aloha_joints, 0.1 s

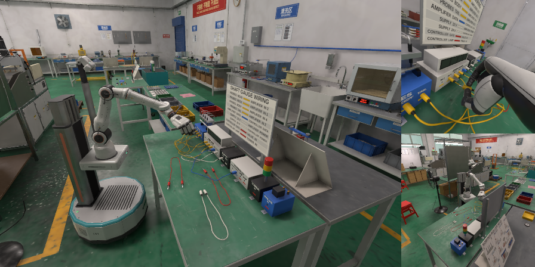R joints -2 12 101 -76 40 94, 765 -83 913, 43 -5 -90, 57 -76 31, 0, tips 25 52 154, 26 79 156, 9 64 89, -15 61 79, -31 60 72. Torso joints 295. Base. Camera 807 -1428 1554, 2 91 -42, 100 -2 0
[-0.031, 0.204, 1.763, -1.322, 0.696, 1.636, 0.00, 0.025, 0.052, 0.154, 0.026, 0.079, 0.156, 0.009, 0.064, 0.089, -0.015, 0.061, 0.079, -0.031, 0.060, 0.072, 0.295, 0.000, 0.000, 0.000]

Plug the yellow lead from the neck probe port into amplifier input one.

[-0.115, 0.368, 1.649, -1.506, 0.969, 1.811, 0.00, 0.026, 0.064, 0.149, 0.028, 0.068, 0.150, 0.009, 0.064, 0.089, -0.015, 0.062, 0.079, -0.031, 0.059, 0.072, 0.295, 0.000, 0.000, 0.000]
